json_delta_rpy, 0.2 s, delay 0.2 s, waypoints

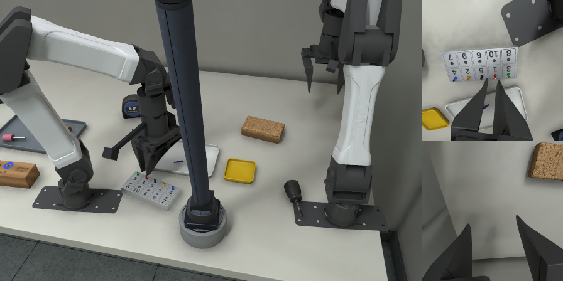R 397 -295 122, -1 1 -100, 1 100 1, 75. L 116 145 57, -1 -1 -100, 62 79 -1, 16. Camera -465 -58 647, 76 7 -64, 8 -100 0

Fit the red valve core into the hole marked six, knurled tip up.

{"left": {"position": {"x": 0.6, "y": 0.7, "z": -2.7}}}
